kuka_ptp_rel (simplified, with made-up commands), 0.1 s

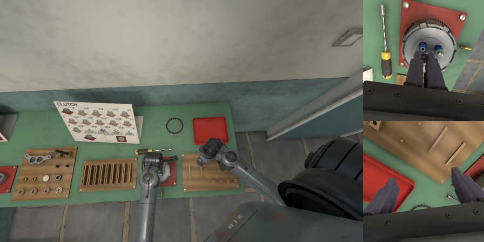R joints -33 4 -5 113 -6 -79 3, 231 -221 933, 0 1 -100, -15 99 1, 94. L joints 2 -1 -39 78 -5 -81 98, 348 -6 905, 0 0 -100, -80 59 0, 10. Torso joints 696. Base. Head -39 69. Camera 203 -36 1803, 28 -23 -93, -64 -77 0

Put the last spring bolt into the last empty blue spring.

L: PTP_REL {A1 0.16, A2 -0.13, A3 -0.16, A4 -0.67, A5 0.15, A6 0.46, A7 0.01}
L: GRIP(0.0)
